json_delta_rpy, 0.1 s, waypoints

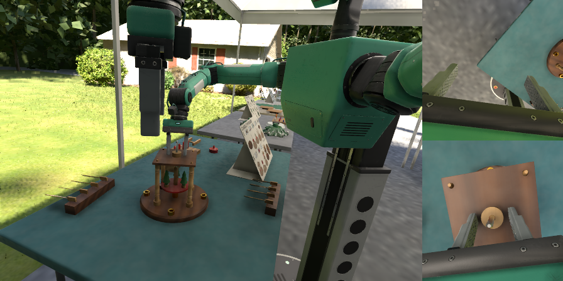R 545 -113 211, 3 34 -94, 99 -11 -1, 50. L 588 370 450, 0 0 -100, 0 -100 0, 110. Base. Camera 564 685 515, -17 -94 -30, -98 15 8

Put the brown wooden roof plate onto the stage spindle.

{"right": {"position": {"x": -0.6, "y": 0.3, "z": 0.2}, "rotation": {"roll": 0.0, "pitch": -0.1, "yaw": 0.0}}, "left": {"position": {"x": 0.1, "y": 0.1, "z": -0.2}}}
